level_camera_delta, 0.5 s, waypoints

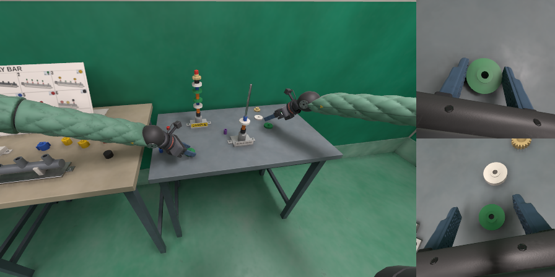R 349 472 759, -43 71 56, 79 0 61, 76. L -85 528 546, 60 71 37, 52 0 -85, 49. Camera 546, 0 64 77, 100 0 0

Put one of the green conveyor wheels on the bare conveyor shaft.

R500500500 L515465505500500500486
